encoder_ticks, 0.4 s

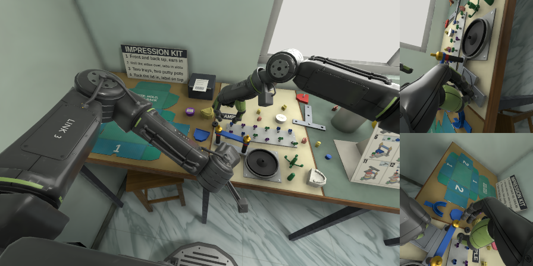R joints 89 29 -88 88 101 -56 -22, 503 -7 157, 0 0 -100, 21 98 0, 29, tips 15 25 124, 24 69 126, 6 69 125, -10 40 66, -22 39 59. L joints 86 13 -117 119 28 -81 75, 405 -3 27, 28 32 -90, -77 64 -2, 0, tips 11 -39 123, 22 -43 121, 7 -52 124, -10 -41 61, -22 -40 55. Torso joints 447. Base. Camera 97 12 562, 63 11 -77, 17 -98 0
3055,2372,1044,3051,3202,1410,1798,29,15,25,124,24,69,126,6,69,125,-10,40,66,-22,39,59,3027,2192,717,3397,2363,1129,2901,0,11,-39,123,22,-43,121,7,-52,124,-10,-41,61,-22,-40,55,447,0,0,2048

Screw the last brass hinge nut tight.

3039,2302,1081,2917,3327,1297,1517,29,15,25,124,24,69,126,6,69,125,-10,40,66,-21,39,59,3019,2193,706,3393,2357,1132,2903,0,13,-42,122,26,-54,126,6,-51,124,-10,-41,60,-21,-40,54,445,0,0,2048
